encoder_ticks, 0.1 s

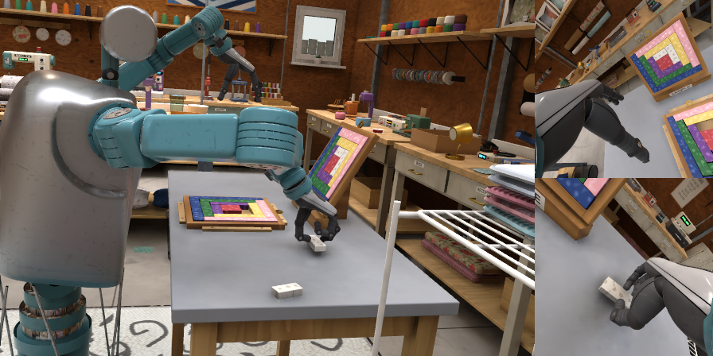R joints 125 62 -123 124 51 -68 90, 531 -296 17, 0 0 -100, 96 -28 0, 11, tips 17 28 107, 18 65 108, 6 43 68. L joints 138 33 -80 103 88 -98 70, 511 114 312, 0 0 -100, -100 0 0, 96, tips 15 12 123, 21 -106 124, 4 -106 125. Torso joints 177. Base. Camera -106 -1160 411, 48 85 -23, 87 -48 8
3472,2755,648,3464,2625,1276,3067,11,17,28,107,18,65,108,6,43,68,3613,2420,1134,3224,3054,932,2849,96,15,12,123,21,-106,124,4,-106,125,177,0,0,2048

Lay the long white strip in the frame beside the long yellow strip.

3500,2762,667,3479,2665,1270,3020,0,18,33,104,19,58,105,6,43,66,3613,2420,1134,3224,3054,932,2849,96,15,12,123,21,-106,124,4,-106,125,177,0,0,2048
